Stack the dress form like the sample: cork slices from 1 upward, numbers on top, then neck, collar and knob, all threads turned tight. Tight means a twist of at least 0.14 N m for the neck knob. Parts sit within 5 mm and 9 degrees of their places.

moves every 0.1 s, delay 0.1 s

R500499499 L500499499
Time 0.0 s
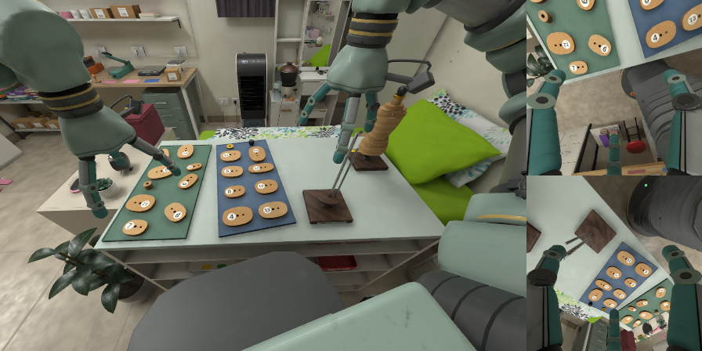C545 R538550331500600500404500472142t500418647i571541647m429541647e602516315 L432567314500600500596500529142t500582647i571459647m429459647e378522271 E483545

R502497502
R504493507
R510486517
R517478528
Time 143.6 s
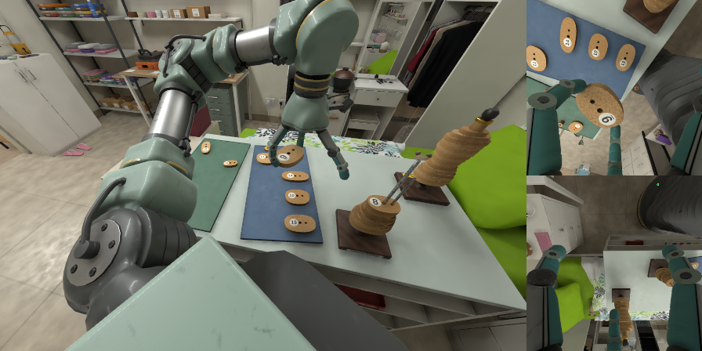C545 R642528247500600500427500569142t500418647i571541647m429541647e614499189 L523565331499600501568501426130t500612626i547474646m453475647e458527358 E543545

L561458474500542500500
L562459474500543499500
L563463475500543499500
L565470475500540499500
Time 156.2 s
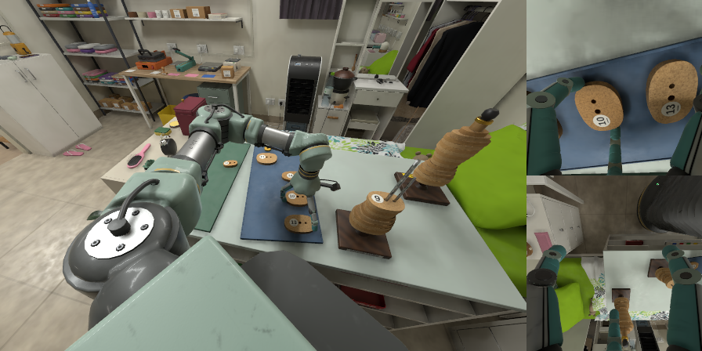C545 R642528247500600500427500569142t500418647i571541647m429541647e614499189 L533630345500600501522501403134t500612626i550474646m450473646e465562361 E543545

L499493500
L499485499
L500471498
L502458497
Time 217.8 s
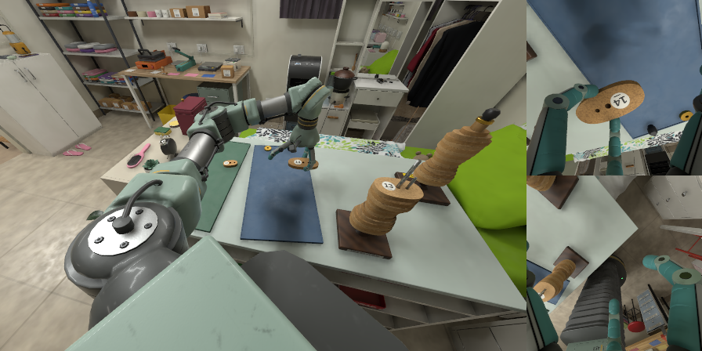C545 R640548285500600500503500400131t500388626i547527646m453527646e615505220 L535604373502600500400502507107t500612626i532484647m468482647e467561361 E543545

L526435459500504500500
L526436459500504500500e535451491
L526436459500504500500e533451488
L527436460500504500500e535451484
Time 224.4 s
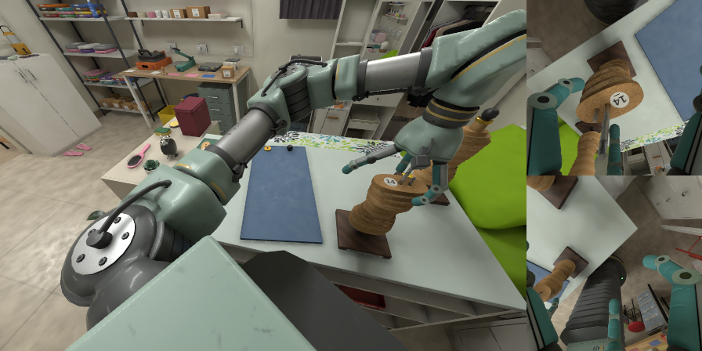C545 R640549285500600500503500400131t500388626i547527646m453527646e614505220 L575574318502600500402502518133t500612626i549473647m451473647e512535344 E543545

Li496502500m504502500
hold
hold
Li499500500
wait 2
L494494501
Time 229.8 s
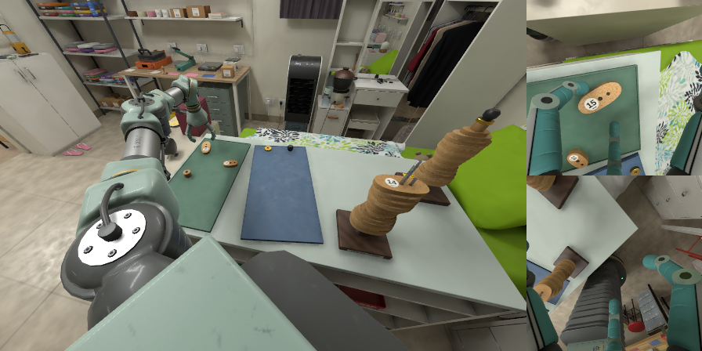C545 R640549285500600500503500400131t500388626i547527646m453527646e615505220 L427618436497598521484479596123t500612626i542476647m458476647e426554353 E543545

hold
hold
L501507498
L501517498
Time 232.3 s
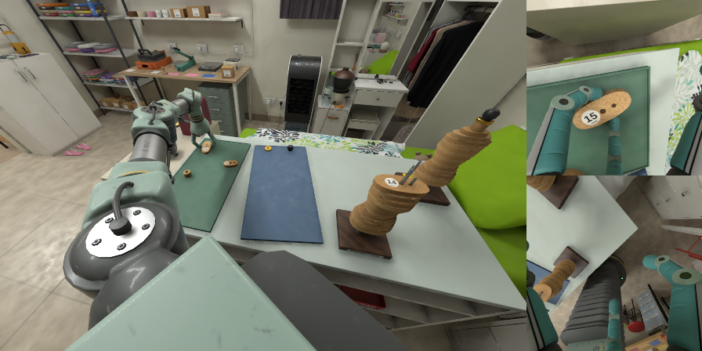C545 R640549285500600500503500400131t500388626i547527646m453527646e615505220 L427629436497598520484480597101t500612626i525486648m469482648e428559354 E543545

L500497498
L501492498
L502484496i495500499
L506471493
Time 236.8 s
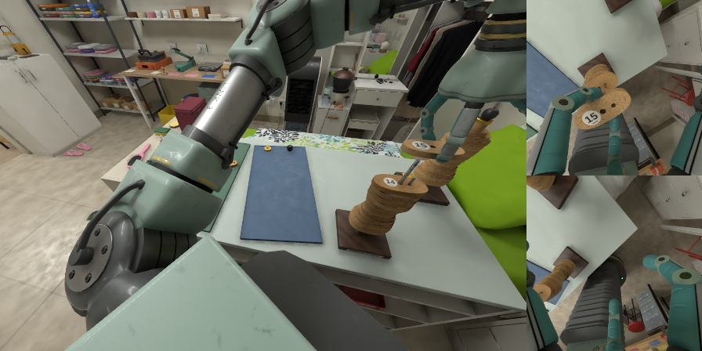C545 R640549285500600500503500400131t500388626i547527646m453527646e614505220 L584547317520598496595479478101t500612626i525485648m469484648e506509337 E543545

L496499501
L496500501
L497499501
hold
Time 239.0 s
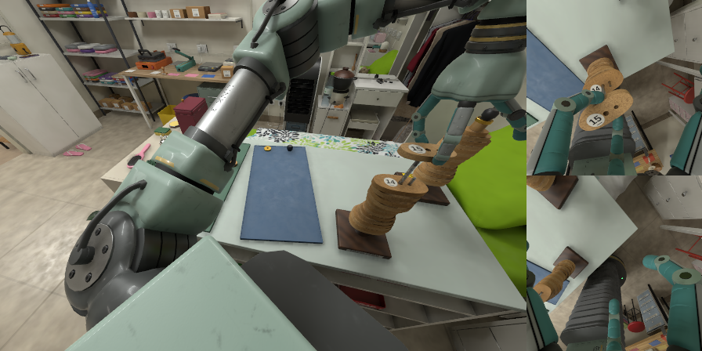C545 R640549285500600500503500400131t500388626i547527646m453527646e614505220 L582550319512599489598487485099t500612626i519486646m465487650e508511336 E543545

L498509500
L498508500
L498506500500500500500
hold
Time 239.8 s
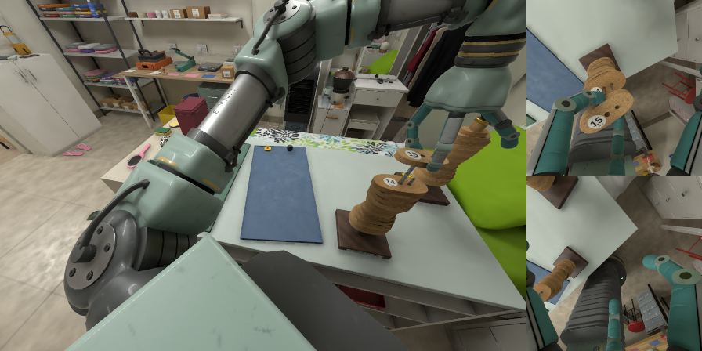C545 R640549285500600500503500400131t500388626i547527646m453527646e614505220 L582554319511599489598487485098t500612626i519487646m465489649e508513338 E543545

L499500500i504502501
L498495500i492499499
L498490499i485497497m506500499
L498486499
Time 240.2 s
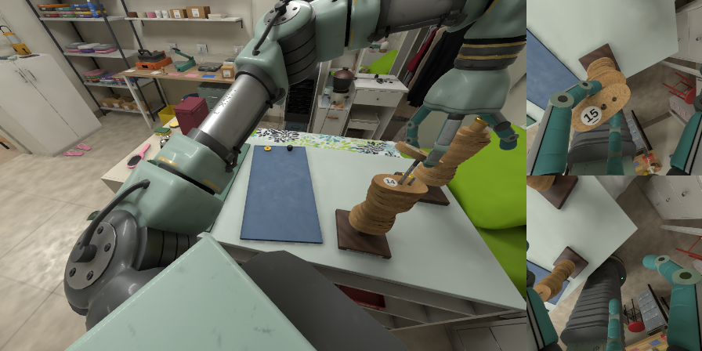C545 R640549285499600500503500400131t500388626i547527646m453527646e614505220 L582555319511599489598487485098t500612626i534490649m478489647e508514338 E543545

L498484499
L498485499i489502497m510501497
L498487499
L499492500i491503498
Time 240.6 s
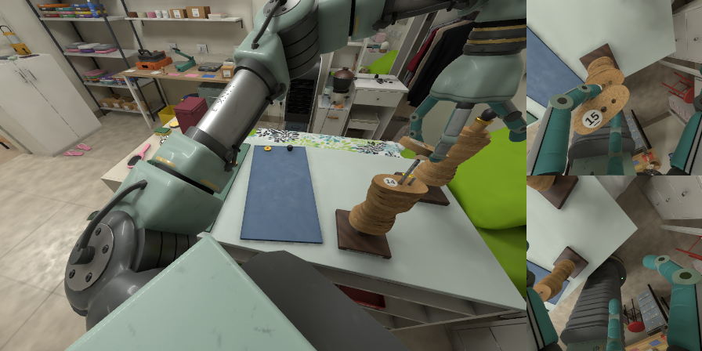C545 R640549285500600500503500400131t500388626i547527646m453527646e614505220 L582550319511599489598487485099t500612626i530486649m475488648e508511336 E543545

hold
Li490502498
hold
hold
L497499498501501496500
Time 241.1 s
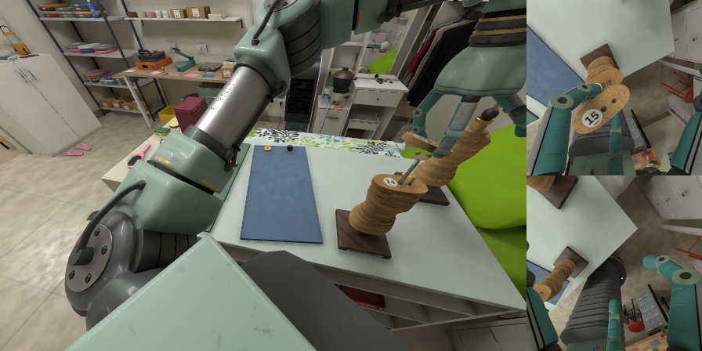C545 R640549285500600500503500400131t500388626i547527646m453527646e614505220 L582548319511599489598487485098t500612626i530487649m475489648e509509335 E543545

L496500497502502491500
L495500496503503488500
L495501496503503487500
L495501496503503487500
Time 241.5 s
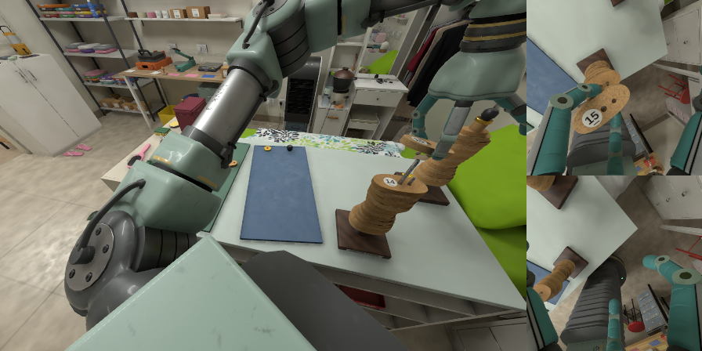C545 R640549285499600500503500400131t500388626i547527646m453527646e614505220 L582548318521597491596478482098t500612626i530487649m475489648e505511339 E543545

L495501496503503488500
L495501496503503488500
L496501496503503488500
L497505497502502492500
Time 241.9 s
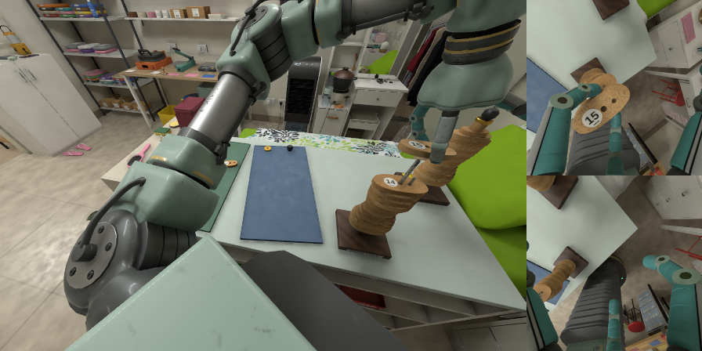C545 R640549285500600500503500400131t500388626i547527646m453527646e614505220 L581549317535593494591464478098t500612626i530487649m475489648e499515344 E543545

L498508499
L499510499
L499509500
L499507500
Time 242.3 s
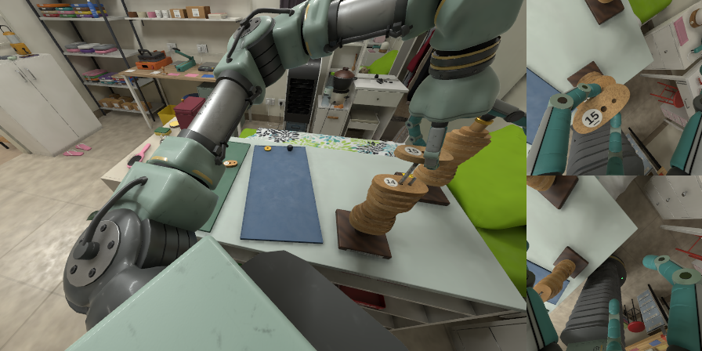C545 R640549285500600500503500400131t500388626i547527646m453527646e614505220 L581552317540592494589460476098t500612626i530487649m475489648e496518347 E543545

L498506500
L498504499
hold
hold
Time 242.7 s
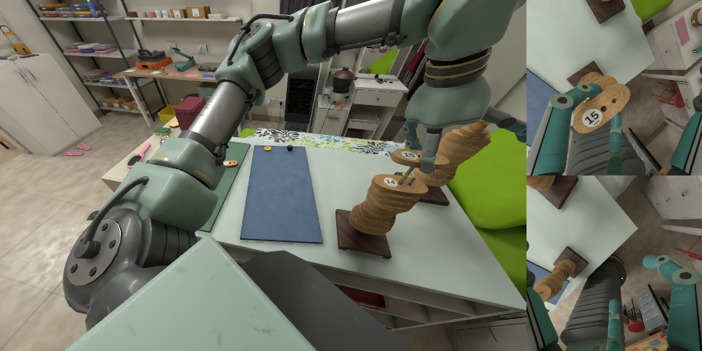C545 R640549285500600500503500400131t500388626i547527646m453527646e614505220 L581555317540592494589460476098t500612626i530487649m475489648e496520348 E543545

hold
L499506500
L499514500
L499521500
L499522499
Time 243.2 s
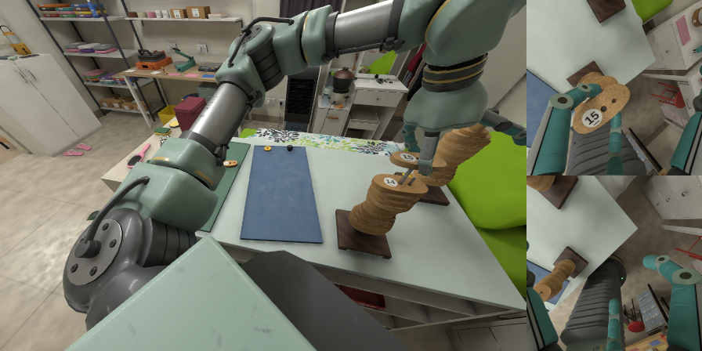C545 R640549285500600500503500400131t500388626i547527646m453527646e614505220 L581557317540592494589460476098t500612626i530487649m475489648e496521349 E543545

L499520499
L499516499501500499500
L498510499
hold
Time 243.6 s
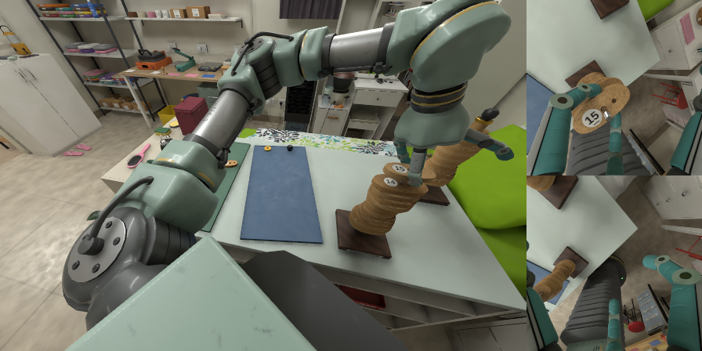C545 R640549285500600500503500400131t500388626i547527646m453527646e614505220 L581564317540592494589460476098t500612626i530487649m475489648e497526350 E543545

L498499500500500500500
L499498500
hold
L499499499
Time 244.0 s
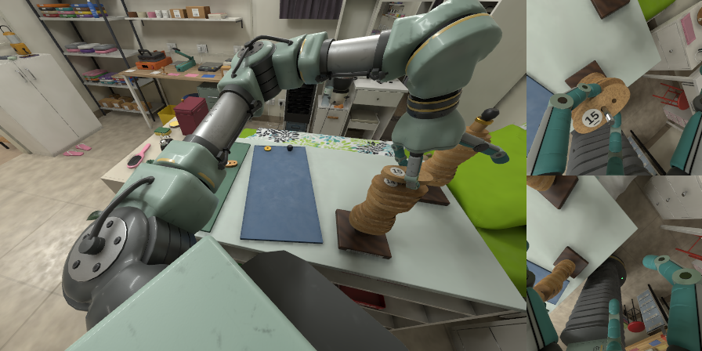C545 R640549285500600500503500400131t500388626i547527646m453527646e614505220 L581566317540591495588460476098t500612626i530487649m475489648e496527351 E543545

L499503499
L499507499
L499511500
L498511500
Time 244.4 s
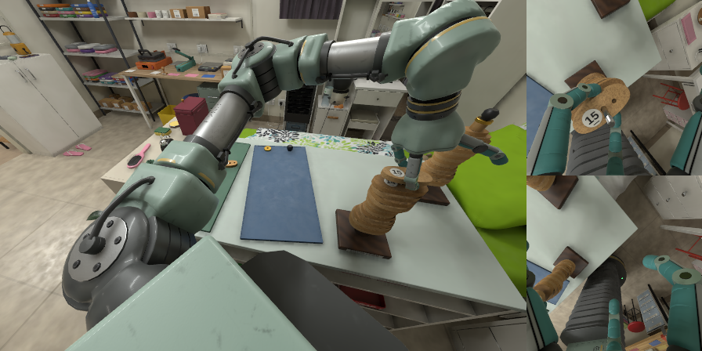C545 R640549285500600500503500400131t500388626i547527646m453527646e614505220 L581567316540592495588460476098t500612626i530487649m475489648e497528351 E543545

L498507500
hold
hold
hold
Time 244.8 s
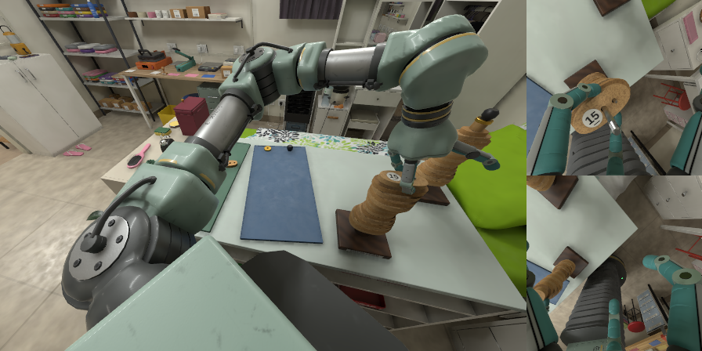C545 R640549285500600500503500400131t500388626i547527646m453527646e614505220 L581570317540591495588460476098t500612626i530487649m475490648e496529351 E543545

Li513492500m486492500
Li515491500m487492500
Li515491499m487492500
L499500499i506497500m484490501
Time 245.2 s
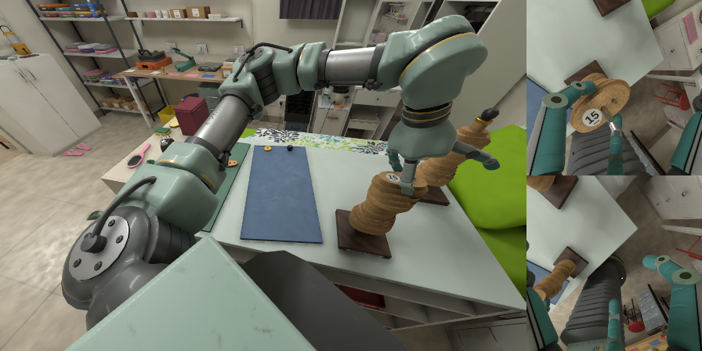C545 R640549285500600500503500400131t500388626i547527646m453527646e614505220 L581570317540592495589460476112t500612626i540481649m468485647e496529351 E543545

Li497500499m492494500
Li494500499m499497499
Lm504499499
Li497499499
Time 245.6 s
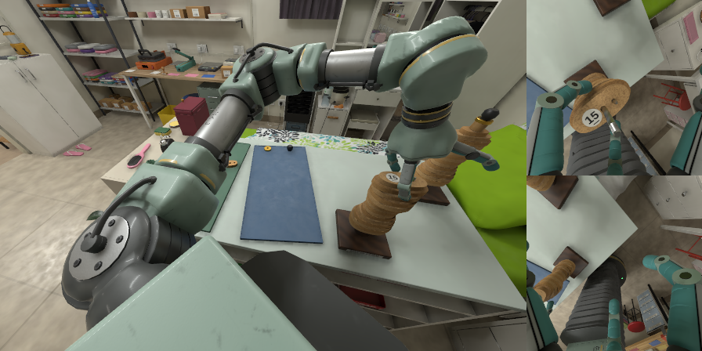C545 R640549285500600500503500400131t500388626i547527646m453527646e614505220 L581570317540592495588460476119t500612626i540479648m459479647e497530351 E543545

hold
Li499500499
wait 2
L501494499
L504486498
L503472498
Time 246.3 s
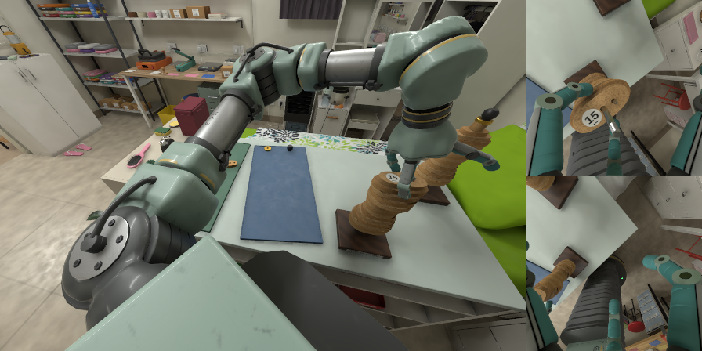C545 R640549285500600500503500400131t500388626i547527646m453527646e614505220 L581570317540592495588460476116t500612626i538479647m462478647e497529351 E543545

L497460499
L476456505
L454460512
L435475519500499501500
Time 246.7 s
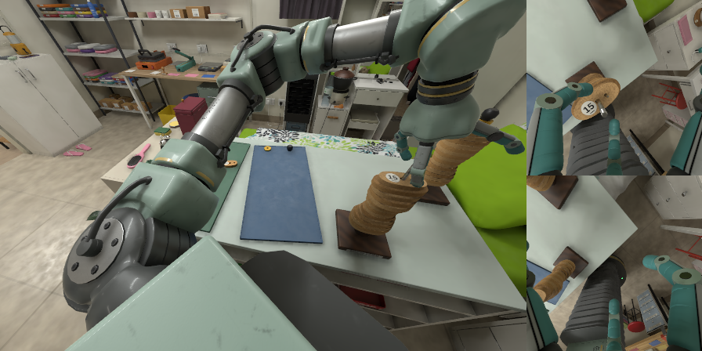C545 R640549285499600500503500400131t500388626i547527646m453527646e614505220 L580558317540592495588460476116t500612626i538479646m462478647e495522349 E543545

L427490523499499503500
L427506527498498507500
L430516529498496510500
L433523530498495512500
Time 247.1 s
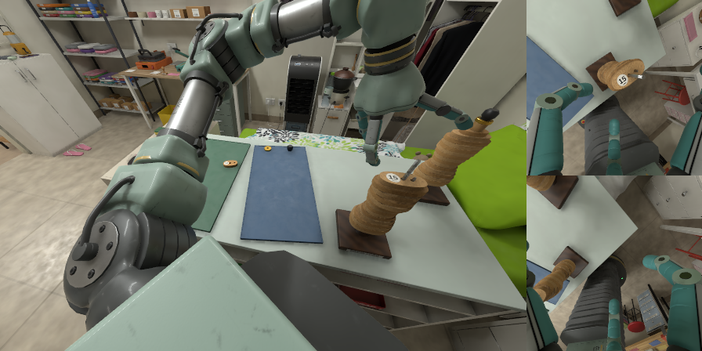C545 R640549285500600500503500400131t500388626i547527646m453527646e615505220 L557553325538592495590462477116t500612626i538479646m462478647e474520355 E543545

L435527531498494512500
L437531533498494512500
L439533535499494512500
L442534538499494511500
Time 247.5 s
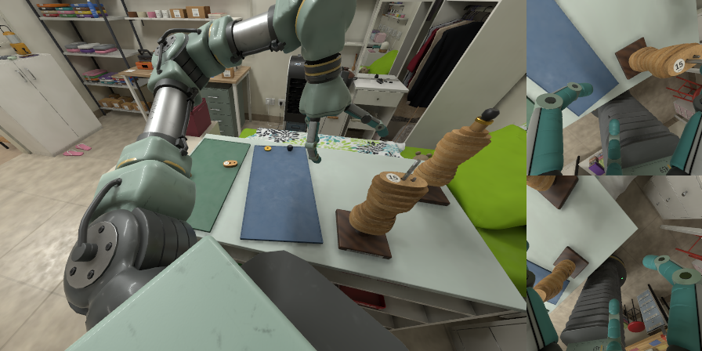C545 R640549285500600500503500400131t500388626i547527646m453527646e615505220 L533563336525597494595475485116t500612626i538479646m462478647e454526357 E543545

L444535540500494510500
L446536542500494510500
L448536543501494509500
L450536545501494508500
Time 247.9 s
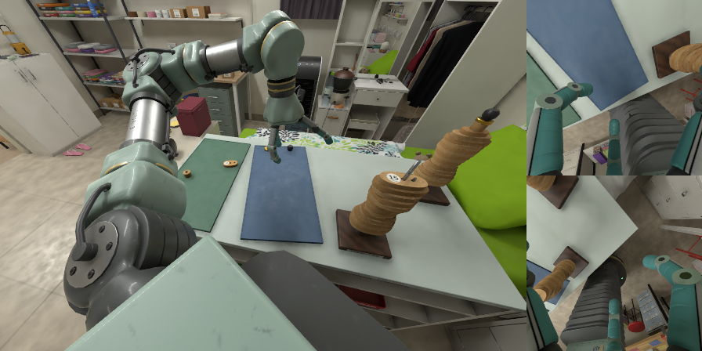C545 R640549285500600500503500400131t500388626i547527646m453527646e615505220 L513576351513599495599487492116t500612626i538479646m462478647e437533355 E543545

L451536547501494507500
L452535549502494507500
L453535551502493506500
L454534552503493505500
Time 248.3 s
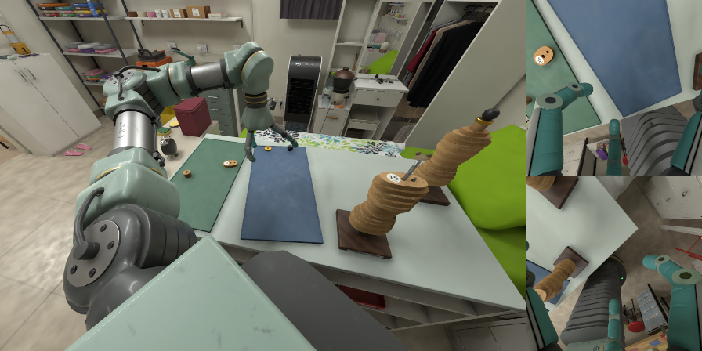C545 R640549285500600500503500400131t500388626i547527646m453527646e615505220 L495589368504600496600496499116t500612626i538479646m462478647e425541352 E543545

L455535552503494504500
L456535551503495503500
L458537549502496502500
L464538541
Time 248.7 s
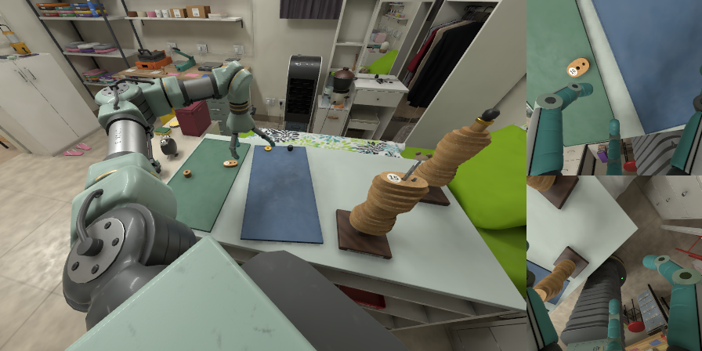C545 R640549285500600500503500400131t500388626i547527646m453527646e615505220 L479602387499600498600501507116t500612626i538479646m462478647e420546350 E543545

L472536530
L483529518
L491520508
L497510502
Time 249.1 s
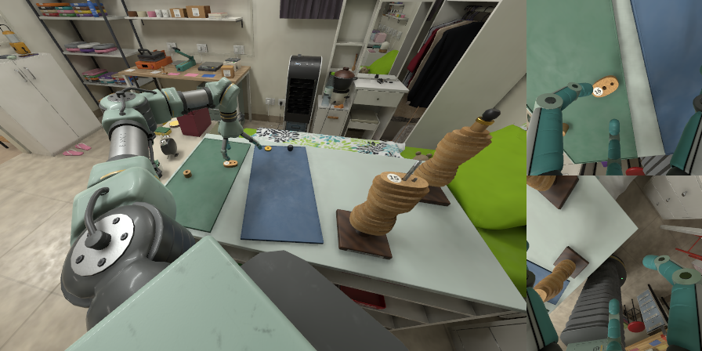C545 R640549285500600500503500400131t500388626i547527646m453527646e615505220 L468616400498600499600502509116t500612626i538479646m462478647e419550350 E543545

hold
hold
hold
hold
hold
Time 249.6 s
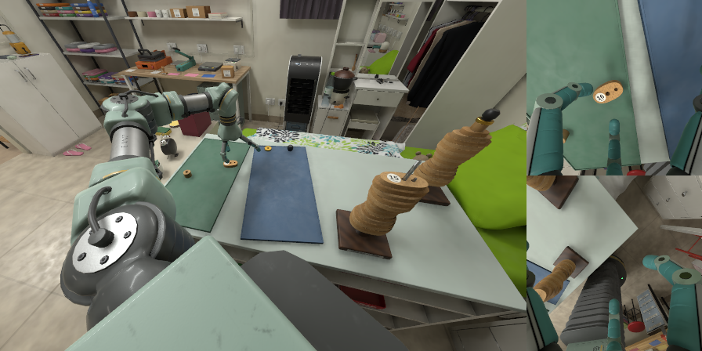C545 R640549285500600500503500400131t500388626i547527646m453527646e615505220 L467619401498600499600502509116t500612626i538479646m462478647e419551350 E543545

L501498498
L502497498
hold
L502497498
L501498498
